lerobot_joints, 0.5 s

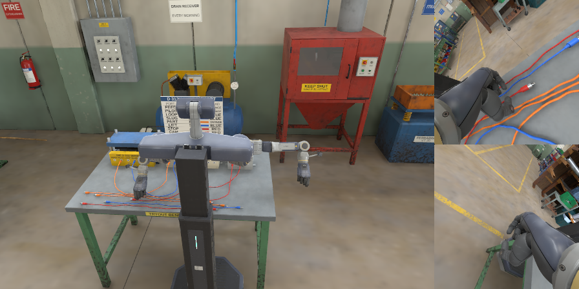R joints 21 70 82 59 -105 -92 101, 278 -614 77, 0 -2 -100, -100 -2 0, 9, tips 18 30 106, 18 64 108, 6 44 74, -10 40 66, -21 39 60. L joints -19 64 115 114 -93 -72 84, 135 412 30, 0 3 -100, 100 -2 0, 9, tips 17 -30 106, 18 -64 108, 6 -43 74, -10 -40 66, -22 -39 60. Torso joints 639. Base. Camera -1208 -265 1232, 85 11 -51, 11 -99 -3
{"right_j1.pos": 21.2, "right_j2.pos": 70.3, "right_j3.pos": 81.7, "right_j4.pos": 58.7, "right_j5.pos": -105.5, "right_j6.pos": -92.1, "right_j7.pos": 100.6, "right_grip.pos": 9, "right_thumb_x.pos": 17.6, "right_thumb_y.pos": 30.1, "right_thumb_z.pos": 106.4, "right_index_x.pos": 17.6, "right_index_y.pos": 64.4, "right_index_z.pos": 107.5, "right_middle_x.pos": 6.3, "right_middle_y.pos": 43.8, "right_middle_z.pos": 73.8, "right_ring_x.pos": -10.1, "right_ring_y.pos": 40.4, "right_ring_z.pos": 65.9, "right_little_x.pos": -21.4, "right_little_y.pos": 39.2, "right_little_z.pos": 59.6, "left_j1.pos": -18.6, "left_j2.pos": 64.1, "left_j3.pos": 114.7, "left_j4.pos": 113.9, "left_j5.pos": -93.1, "left_j6.pos": -72.1, "left_j7.pos": 84.5, "left_grip.pos": 9, "left_thumb_x.pos": 17.3, "left_thumb_y.pos": -30.0, "left_thumb_z.pos": 106.2, "left_index_x.pos": 17.6, "left_index_y.pos": -64.2, "left_index_z.pos": 107.6, "left_middle_x.pos": 6.3, "left_middle_y.pos": -43.4, "left_middle_z.pos": 74.1, "left_ring_x.pos": -9.9, "left_ring_y.pos": -40.1, "left_ring_z.pos": 66.2, "left_little_x.pos": -21.5, "left_little_y.pos": -38.9, "left_little_z.pos": 59.6, "t1.pos": 639.1, "forward.pos": 0.0, "left.pos": 0.0, "turn_left.pos": 0.0}

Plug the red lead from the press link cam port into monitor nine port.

{"right_j1.pos": 21.3, "right_j2.pos": 70.4, "right_j3.pos": 81.7, "right_j4.pos": 58.6, "right_j5.pos": -105.5, "right_j6.pos": -92.1, "right_j7.pos": 100.6, "right_grip.pos": 10, "right_thumb_x.pos": 17.3, "right_thumb_y.pos": 30.2, "right_thumb_z.pos": 106.4, "right_index_x.pos": 17.2, "right_index_y.pos": 63.6, "right_index_z.pos": 107.3, "right_middle_x.pos": 6.3, "right_middle_y.pos": 44.1, "right_middle_z.pos": 73.6, "right_ring_x.pos": -10.1, "right_ring_y.pos": 40.4, "right_ring_z.pos": 65.9, "right_little_x.pos": -21.2, "right_little_y.pos": 39.2, "right_little_z.pos": 59.8, "left_j1.pos": -12.4, "left_j2.pos": 60.6, "left_j3.pos": 113.8, "left_j4.pos": 106.6, "left_j5.pos": -91.9, "left_j6.pos": -69.2, "left_j7.pos": 83.8, "left_grip.pos": 9, "left_thumb_x.pos": 17.4, "left_thumb_y.pos": -30.0, "left_thumb_z.pos": 106.2, "left_index_x.pos": 17.4, "left_index_y.pos": -63.8, "left_index_z.pos": 107.4, "left_middle_x.pos": 6.3, "left_middle_y.pos": -43.6, "left_middle_z.pos": 74.1, "left_ring_x.pos": -9.9, "left_ring_y.pos": -40.2, "left_ring_z.pos": 65.9, "left_little_x.pos": -21.4, "left_little_y.pos": -38.9, "left_little_z.pos": 59.7, "t1.pos": 638.8, "forward.pos": 0.2, "left.pos": 0.0, "turn_left.pos": 0.0}
